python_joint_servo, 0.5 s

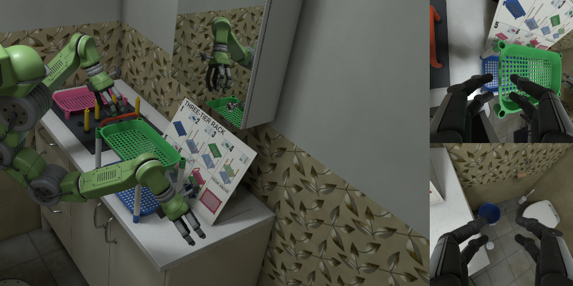R joints 58 -27 66 81 30 -99 95, 345 -617 140, 33 -52 -79, -59 -77 26, 49, tips 19 -32 146, 18 33 147, -18 32 147, -18 -33 147. L joints -21 -1 67 69 149 144 -121, 504 -80 249, 17 -51 -85, -23 -86 47, 28, tips 18 22 147, 18 -22 147, -18 -22 147, -18 22 146. Torso joints 750. Base. Camera -521 -1215 1142, 70 47 -54, 62 -77 14
right.servo_j([1.009, -0.471, 1.148, 1.417, 0.526, -1.720, 1.657])
right.gripper.move(0.049)
right.move_thumb(0.019, -0.032, 0.146)
right.move_index(0.018, 0.033, 0.147)
right.move_middle(-0.018, 0.032, 0.147)
right.move_ring(-0.018, -0.033, 0.147)
left.servo_j([-0.374, -0.015, 1.172, 1.196, 2.607, 2.505, -2.119])
left.gripper.move(0.028)
left.move_thumb(0.018, 0.022, 0.147)
left.move_index(0.018, -0.022, 0.147)
left.move_middle(-0.018, -0.022, 0.147)
left.move_ring(-0.018, 0.022, 0.146)
torso.move(0.750)
base.move(0.000, 0.000, 0.000)

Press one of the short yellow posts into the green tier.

right.servo_j([1.007, -0.460, 1.127, 1.425, 0.524, -1.719, 1.657])
right.move_index(0.018, 0.032, 0.147)
left.servo_j([-0.221, -0.237, 1.505, 1.173, 2.317, 2.657, -2.407])
left.gripper.move(0.030)
left.move_index(0.018, -0.023, 0.147)
left.move_middle(-0.018, -0.024, 0.147)
left.move_ring(-0.018, 0.023, 0.146)
torso.move(0.753)
